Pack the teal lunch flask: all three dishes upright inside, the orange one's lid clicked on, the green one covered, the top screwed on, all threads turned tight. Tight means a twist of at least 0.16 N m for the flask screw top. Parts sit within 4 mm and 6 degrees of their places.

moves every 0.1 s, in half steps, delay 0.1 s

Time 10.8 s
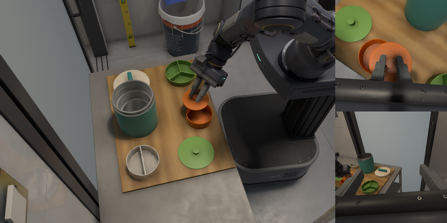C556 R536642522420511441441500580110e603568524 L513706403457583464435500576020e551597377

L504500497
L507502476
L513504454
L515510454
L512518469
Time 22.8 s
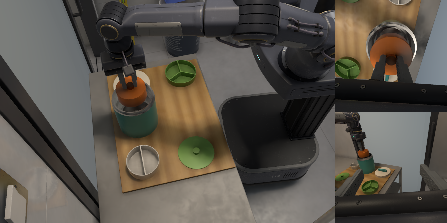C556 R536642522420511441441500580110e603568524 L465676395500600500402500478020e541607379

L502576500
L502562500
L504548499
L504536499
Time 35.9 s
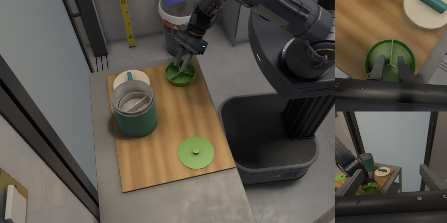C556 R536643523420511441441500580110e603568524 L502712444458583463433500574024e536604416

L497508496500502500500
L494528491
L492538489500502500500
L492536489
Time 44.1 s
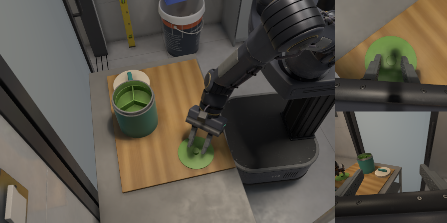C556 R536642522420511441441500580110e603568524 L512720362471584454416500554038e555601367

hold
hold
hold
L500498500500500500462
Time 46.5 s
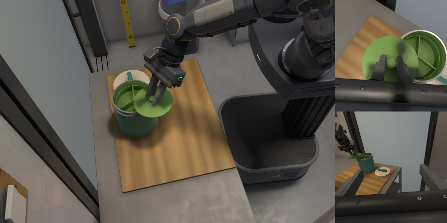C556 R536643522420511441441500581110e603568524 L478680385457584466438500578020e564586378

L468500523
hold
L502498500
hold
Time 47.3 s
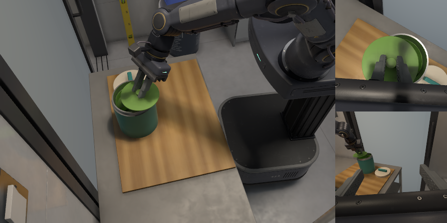C556 R536642522420511441441500581110e603568524 L469680391456583467440500580020e556590380

L473520518
L487526507
L496530503e483518497
L502530500
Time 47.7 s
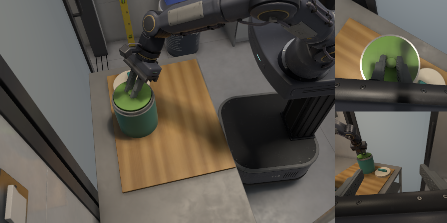C556 R536642522420511441441500580110e603568524 L463686394456583467440500580020e549596383

L504528499
L502516500
hold
L502500500
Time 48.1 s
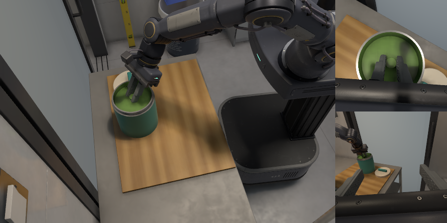C556 R536642522420511441441500580110e603568524 L464690394456583467440500580020e547597383

hold
L502500500500500500518
hold
hold
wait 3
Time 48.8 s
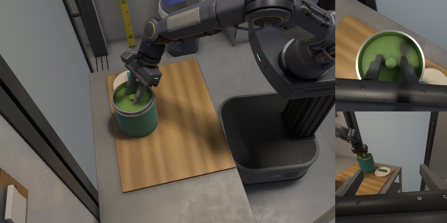C556 R536643522420511441441500580110e603568524 L464690394456583467440500580038e547598383

L502494500
L501472504502494498500
L500450512505486495500
L498454529509478492500
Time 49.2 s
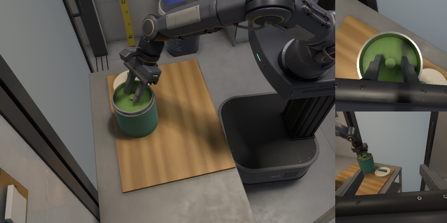C556 R536642522420511441441500580110e603568524 L463687395458584466438500579038e547597383

L495470544510470490500
L495486554512466487500
L493494558514466487500
L493498558514468489500
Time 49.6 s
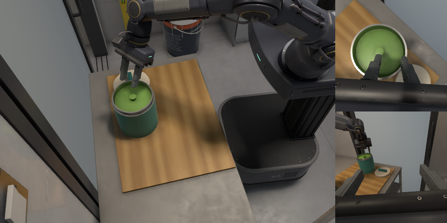C556 R536643522420511441441500581110e603568524 L462681406475591466420500560038e541600391

L493502557513468491500
L492506559515466493500
L491512557515466493500
L493518555515466495500
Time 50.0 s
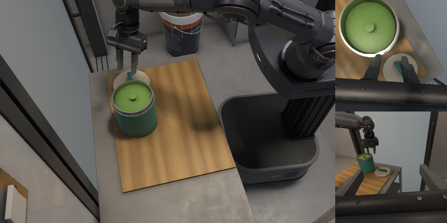C556 R536643523420511441441500581110e603568524 L460683418488595472408500539038e534608400

L494524552515468495500
L493534548518468496500
L494542542518466496500
L496548531518466498500
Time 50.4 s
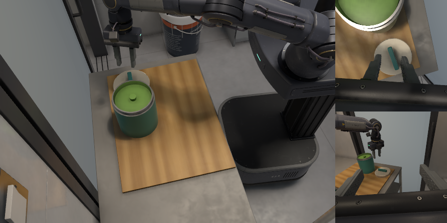C556 R536643523420511441441500581110e603568524 L458689428497598481402500518038e530615405

L497550525516468501500
L498554519516466501500
L499554516516468501500
L500554510516472501500
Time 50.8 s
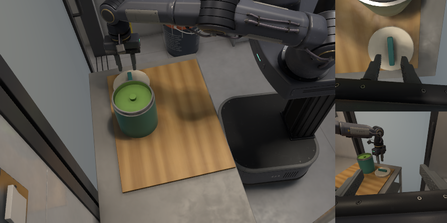C556 R536643523420511441441500580110e603568524 L457700434501600492400500493038e526623406

L501550504513476503500
L502530502507486503500
L502508500
hold
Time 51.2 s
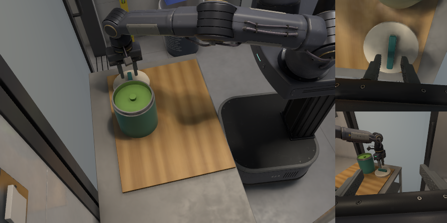C556 R536642522420511441441500580110e603568524 L457709435500600500402500479038e525627403

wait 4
L502496498
hold
hold
hold
L504524499
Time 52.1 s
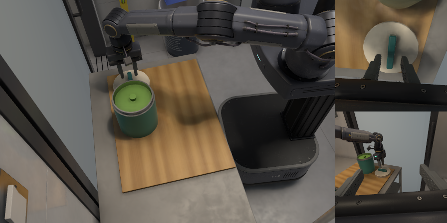C556 R536643523420511441441500580110e603568524 L457708435500600500402500479038e525627403

L504548499500502500500
L502554500
L502546500
L502524500
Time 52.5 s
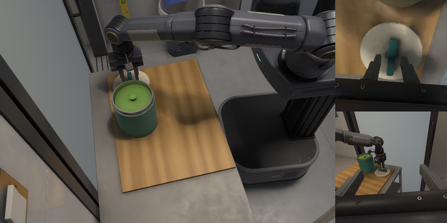C556 R536643523420511441441500580110e603568524 L457716435500600499402500480038e524631403

L502508500
hold
hold
L502498500500502500462
hold
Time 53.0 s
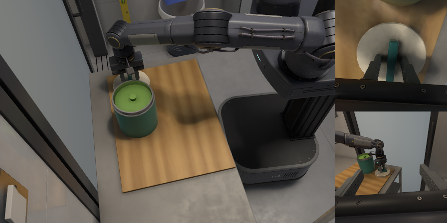C556 R536643523420511441441500580110e603568524 L457720435500600500402500480038e523633403

hold
hold
hold
hold
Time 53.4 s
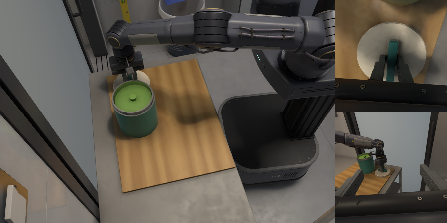C556 R536643523420511441441500580110e603568524 L457720435500600499402500481016e523633403

L502492498502498500500
L502464498502494500500
L502430500500488500500
L502406502500484500500
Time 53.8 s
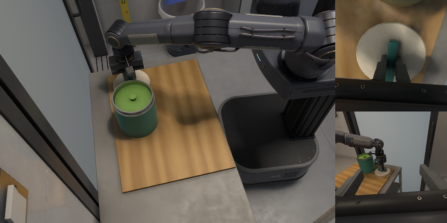C556 R535643523420511441441500580110e603568524 L457717434500600500402500479015e524632403

L504398499500480500500
L503396493500478500500
L504396489500476500500
L504396481500476500500
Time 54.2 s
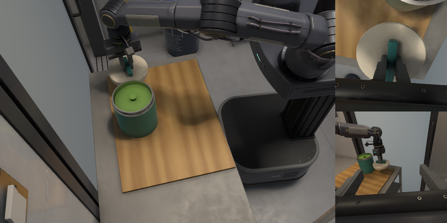C556 R536643523420511441441500580110e603568524 L457697434500600500406500466015e527621402

L507404472500478500500
L511422455500478500500
L516444436500478500500
L519476414500478500500
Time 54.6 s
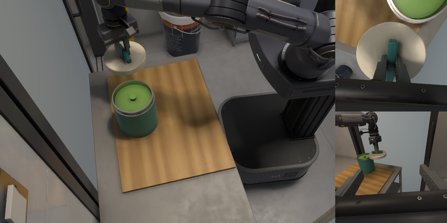C556 R536643523420511441441500580110e603568524 L459676427500600500415500448015e533611398

L519502404500478500500
L521514402500478500500e524484446
L521514402500478500500e525486452
L518512417500482500500
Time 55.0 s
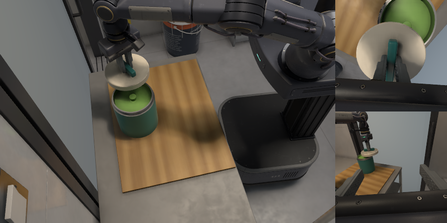C556 R536642522420511441441500580110e603568524 L462676409500600500423500436015e537607388

L515510432500486500500
L510504461
hold
hold
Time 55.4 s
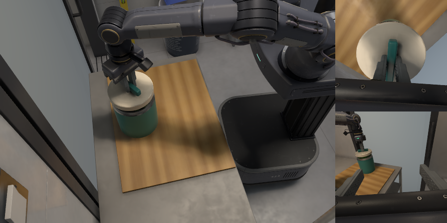C556 R536642522420511441441500580110e603568524 L465678395500600500430500429015e541606381

hold
hold
L502498500
L502504500
L500512500
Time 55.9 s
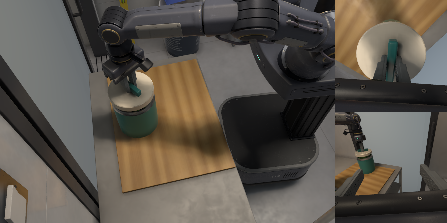C556 R536642522420511441441500580110e603568524 L465678395500600500430500429015e541606381

L500518500
L502520500
L502520500
L502518500
